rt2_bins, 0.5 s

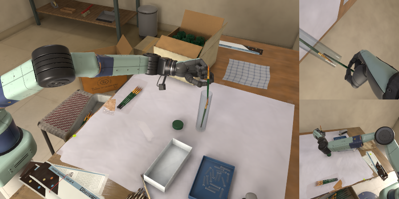R 424 -698 240, -51 -86 0, 86 -51 0, 0, tips 18 36 106, 19 54 108, 7 45 63, -10 43 55, -22 42 51. Camera -300 -812 781, 68 33 -66, 43 -90 -1

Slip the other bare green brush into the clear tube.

0 127 126 108 128 128 128 255 128 126 129 127 131 130 128 128 128 128 128 128 128 128 128
